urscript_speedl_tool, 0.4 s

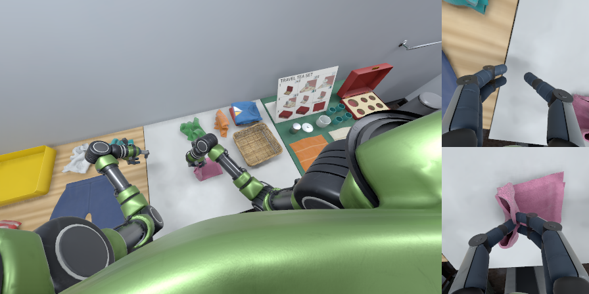R -126 801 277, 0 100 0, 96 0 29, 0, tips 0 -6 144, 12 7 146, -12 7 145. L -438 775 305, -4 99 13, 90 -3 44, 28, tips 0 23 146, 12 -22 146, -12 -22 146. Base. Camera 1682, 0 90 44, 100 0 0

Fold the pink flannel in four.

speedl(in_tool([0.005, 0.074, 0.050, 0.00, 0.00, -0.01]), a=5) # right
rq_move(255) # right
set_thumb([0.000, 0.000, 0.000]) # right
set_index([0.000, 0.000, 0.000]) # right
set_middle([0.000, 0.000, 0.000]) # right
speedl(in_tool([0.000, 0.001, 0.000, 0.00, 0.00, 0.00]), a=5) # left
rq_move(198) # left
set_thumb([0.000, 0.000, 0.000]) # left
set_index([0.000, 0.000, 0.000]) # left
set_middle([0.000, 0.000, 0.000]) # left
set_base([0.000, 0.000, 0.000])
